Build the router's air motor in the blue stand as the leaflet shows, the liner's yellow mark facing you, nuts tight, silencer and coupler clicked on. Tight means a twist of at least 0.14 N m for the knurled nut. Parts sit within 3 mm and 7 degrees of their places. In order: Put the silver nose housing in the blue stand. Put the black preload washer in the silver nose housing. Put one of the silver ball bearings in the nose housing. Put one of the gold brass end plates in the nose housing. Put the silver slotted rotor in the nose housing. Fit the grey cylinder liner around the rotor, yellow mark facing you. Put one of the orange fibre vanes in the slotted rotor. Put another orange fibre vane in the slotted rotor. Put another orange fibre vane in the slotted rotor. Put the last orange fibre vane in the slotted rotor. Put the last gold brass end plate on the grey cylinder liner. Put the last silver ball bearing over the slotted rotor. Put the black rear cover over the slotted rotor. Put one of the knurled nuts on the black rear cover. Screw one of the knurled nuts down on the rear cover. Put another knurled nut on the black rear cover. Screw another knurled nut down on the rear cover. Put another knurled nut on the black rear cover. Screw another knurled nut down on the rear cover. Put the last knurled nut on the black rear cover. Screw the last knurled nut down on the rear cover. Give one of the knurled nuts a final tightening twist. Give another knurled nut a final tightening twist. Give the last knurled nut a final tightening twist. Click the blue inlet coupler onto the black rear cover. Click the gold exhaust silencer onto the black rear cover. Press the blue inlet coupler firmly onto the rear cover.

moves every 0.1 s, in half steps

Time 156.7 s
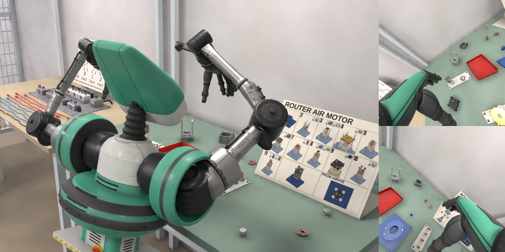C520 R520602598499600500566501576096t515488623i521606624m504606625r487607622l472604602e553599525 L428617654501600499434500424096t515512623i521394624m504394625r487393622l472396602e368635609

hold
R498492498e497484493 L498492498
R497476495e496462481 L496476497e500482498
R497458495502500498500e491440472 L497458495502500498500e499464496
R495446495e487432473 L497448495e492448490
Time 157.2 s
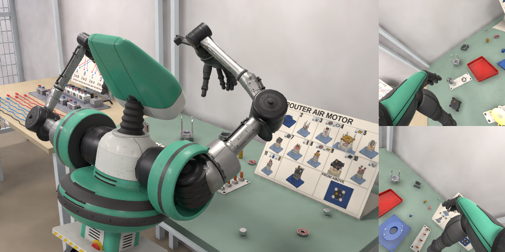C520 R520595597500600500566500576096t515488623i521606624m504606625r487607622l472604602e552592522 L427611653501600500434501425096t515512623i521394624m504394625r487393622l472396602e368630609

R499448496e486438477 L498450498e490440490
R502458500e489450482 L500458500e492448490
R504472503e492460486 L502470502e495462493
R504472503e492460488 L504470503e495462493
R504472503e494460489 L502470502500500500500e495462493
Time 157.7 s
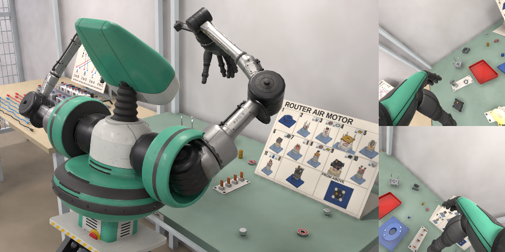C520 R520585597500600500566500575096t515488623i521606624m504606625r487607622l472604602e549578517 L427600653501600500434501425096t515512623i521394624m504394625r487393622l472396602e365617606

R502480502500500502500e496462487 L502480500e502476498
R502496500 L502496500e509496504
L502504502498500502500e504500503
hold
L502498502500500500500
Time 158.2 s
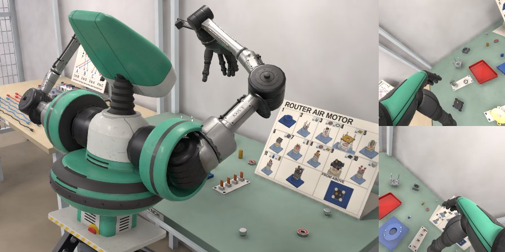C520 R521584598499600500566501575096t515488623i521606624m504606625r487607622l472604602e548573515 L428599654500600499434499425096t515512623i521394624m504394625r487393622l472396602e366614606

R498494500
B500502500
B502508498
B505518495
B509529493
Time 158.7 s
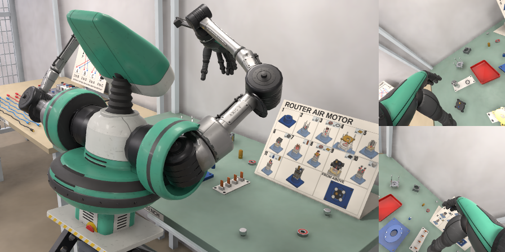C520 R519583600499600501566500575096t515488623i521606624m504606625r487607622l472604602e546573518 L427598657500600500434500425096t515512623i521394624m504394625r487393622l472396602e364614610

B512539491
B514547488
B515553486
B517558486
B518561485
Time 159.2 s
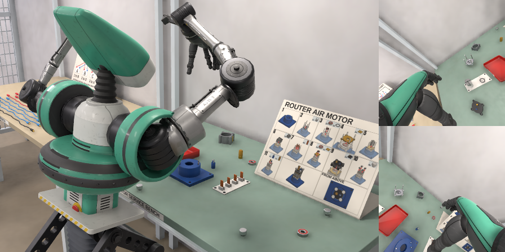C520 R507583622499600500570500572096t515488623i521606624m504606625r487607622l472604602e532573537 L418598684500600500430500428096t515512623i521394624m504394625r487393622l472396602e354614637

B519562484
B519561485
B518558486
B516553486
R503498494500500500500 B513547488
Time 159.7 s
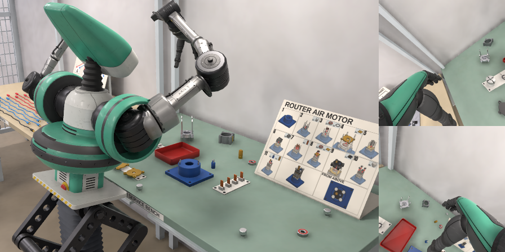C520 R497584648499600500574501567096t515488623i521606624m504606625r487607622l472604602e516573561 L411599714501600499426500432096t515512623i521394624m504394625r487393622l472396602e345614671

B511538491
B508528493
R503498493 B505518495
B502508498
hold
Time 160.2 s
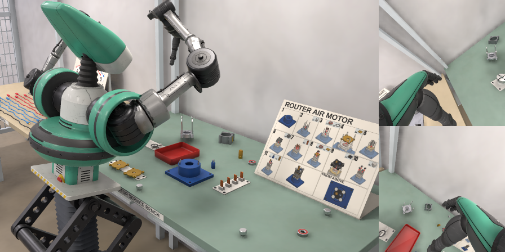C520 R493584657499600499575501566096t515488623i521606624m504606625r487607622l472604602e510573571 L409599724501600499425500434096t515512623i521394624m504394625r487393622l472396602e341614685

hold
hold
hold
hold
hold
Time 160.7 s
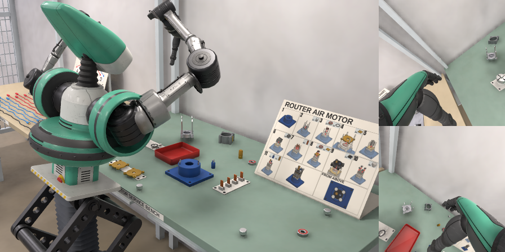C520 R493584656499600500575501566096t515488623i521606624m504606625r487607622l472604602e510573571 L409599724500600499425500434096t515512623i521394624m504394625r487393622l472396602e341614685

hold
hold
Li499500500m500507500r500502500
Li497500500m500533494r500520501l501508504
Li495500500m501556473r501552487l503537506
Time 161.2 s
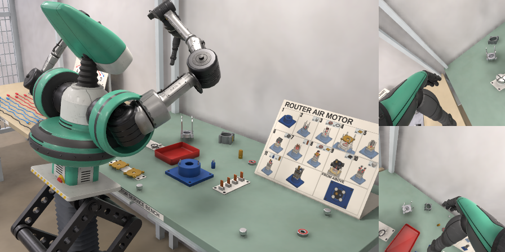C520 R493583656499600500575501566096t515488623i521606624m504606625r487607622l472604602e510573571 L409599724500600499425500434092t515512623i519394624m504415623r487406623l472400605e341614685

Li495500500m502551457r502563458l507561486
Lm502529460r502543447l506555457
Lm501508478r502515460l505527453
Lm501503491r501501486
Lm500500494r500500498l500499493
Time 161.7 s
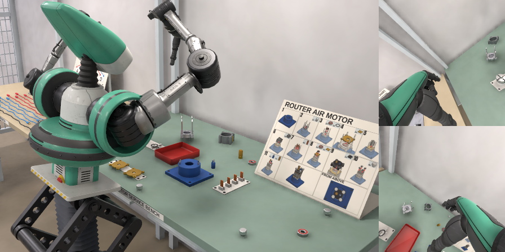C520 R493583656499600500575501566096t515488623i521606624m504606625r487607622l472604602e510573571 L409599724500600499425500434072t515512623i515395624m506457578r490460569l479461561e341614685

Lm500500496r500500498l500500498
Ll500500498
L502500498t500498501i500508502r500500497
L516504499498502498500t500493502i500510502
L535508497496504497500t500489501i500509501
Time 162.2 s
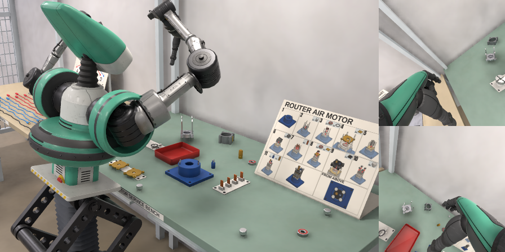C520 R493583656499600500575501566096t515488623i521606624m504606625r487607622l472604602e510573571 L410599724501600499425500434067t515510624i515401625m506456575r490460567l479461560e341613684

L556524497493506493500t500495502i500505501
L572542496488510489500t500484503i500517501m500500497r500499498l500499498e502492502
L584556496482514486500t501500500i500501500m500500499r500499500l501500500e531528518
L593562495481516484500t500502499i500497499m500500501
L596570496477518481500m500500502r500500501l500500501
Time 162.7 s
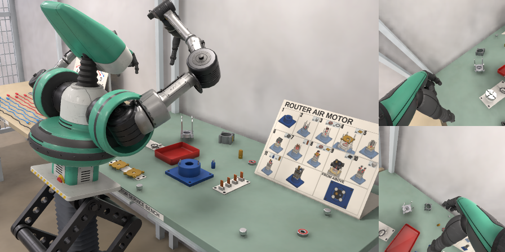C520 R493583656499600500575501566096t515488623i521606624m504606625r487607622l472604602e510573571 L433613721510598483417499444055t516502625i515408626m506456574r490459566l479461559e346616687

L595572496475520483500t499502498m500500501
L593574494473520483500t500495501i500507501r500500499
L593574494471522482500t501480502i501521501m500500497r500500497l500500498
L591576493470522484500t500499500i500499500m500500499r500500499l501500500
L591576493470522486500m500500501r500500501
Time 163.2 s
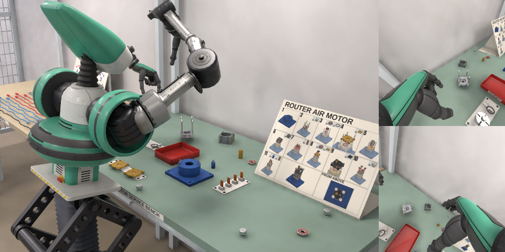C520 R493583656499600500575501566096t515488623i521606624m504606625r487607622l472604602e510573571 L459633718518587454407499463043t515494626i515415627m506456573r490460565l479461559e365632691

L593576494470520488500m500500502
L593576492470520488500i500495499m500500501l500500501
L590578489471518490500
L588578488473516491500
L582572487479514494500
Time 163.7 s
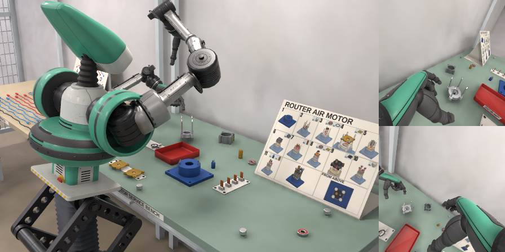C520 R493583656499600500575501566096t515488623i521606624m504606625r487607622l472604602e510573571 L484653715514569429402500481055t515501625i515406625m506456575r490460566l479461560e392639689

L574566486482512497500
L560558485486508497500
L546548482490506498500
L526534481
L510524478
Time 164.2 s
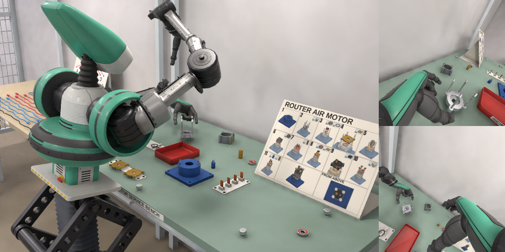C520 R494583656499600500575501566096t515488623i521606624m504606625r487607622l472604602e510573571 L496666709510562422401500487055t515501625i515406625m506456575r490460566l479461560e412634684

L501514486
hold
hold
hold
hold
hold
